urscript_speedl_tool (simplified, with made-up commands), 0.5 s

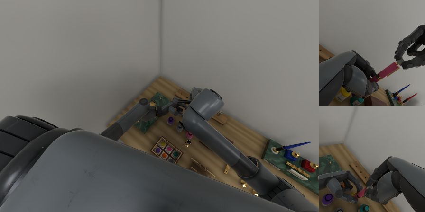R 147 494 294, -4 100 3, 32 -2 95, 6, tips 17 32 124, 24 54 125, 6 55 124, -14 43 56. L 145 586 296, 87 1 -50, -50 1 -87, 8, tips 16 -34 123, 25 -59 125, 6 -59 124, -14 -42 56. Base. Head 20 60. Camera 729, 0 87 50, 100 0 0

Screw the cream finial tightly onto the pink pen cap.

right: speedl(in_tool([-0.001, 0.000, 0.000, -0.02, -0.01, 0.51]), a=5)
right: rq_move(255)
right: set_thumb([-0.002, 0.002, 0.000])
right: set_index([0.000, 0.000, 0.000])
right: set_middle([0.000, 0.000, 0.000])
right: set_ring([0.000, 0.000, 0.000])
left: speedl(in_tool([0.000, 0.000, 0.000, 0.00, 0.00, 0.00]), a=5)
left: rq_move(255)
left: set_thumb([0.000, 0.000, 0.000])
left: set_index([0.000, 0.000, 0.000])
left: set_middle([0.000, 0.000, 0.000])
left: set_ring([0.000, 0.000, 0.000])
set_base([0.000, 0.000, 0.000])
set_head([0.00, 0.00])
